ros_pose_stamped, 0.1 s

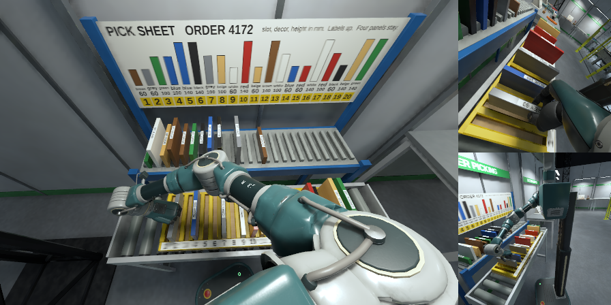R 424 69 878, 8 -6 -99, -51 -86 1, 3, tips 14 34 124, 16 60 126, 6 44 66, -9 40 58, -21 41 53. Base. Head -26 52. Camera 122 -33 1578, 55 -27 -79, -44 -90 0
pose: {position: {x: 0.4237, y: 0.0686, z: 0.8782}, orientation: {x: 0.963, y: -0.265, z: 0.048, w: 0.019}}
gripper: {position: 0.0029}
thumb: {thumb_x: 0.0138, thumb_y: 0.0338, thumb_z: 0.1238}
index: {index_x: 0.0162, index_y: 0.0596, index_z: 0.1256}
middle: {middle_x: 0.0060, middle_y: 0.0438, middle_z: 0.0660}
ring: {ring_x: -0.0095, ring_y: 0.0402, ring_z: 0.0584}
little: {little_x: -0.0213, little_y: 0.0405, little_z: 0.0529}
base: {forward: 0.0000, left: 0.0000, turn_left: 0.000}
head: {pan: -0.455, tilt: 0.909}

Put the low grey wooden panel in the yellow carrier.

pose: {position: {x: 0.4220, y: 0.0687, z: 0.8818}, orientation: {x: 0.978, y: -0.206, z: 0.032, w: 0.013}}
gripper: {position: 0.0000}
thumb: {thumb_x: 0.0199, thumb_y: 0.0705, thumb_z: 0.1045}
index: {index_x: 0.0233, index_y: 0.0222, index_z: 0.1043}
middle: {middle_x: 0.0060, middle_y: 0.0437, middle_z: 0.0640}
ring: {ring_x: -0.0095, ring_y: 0.0412, ring_z: 0.0573}
little: {little_x: -0.0212, little_y: 0.0410, little_z: 0.0517}
head: {pan: -0.452, tilt: 0.907}
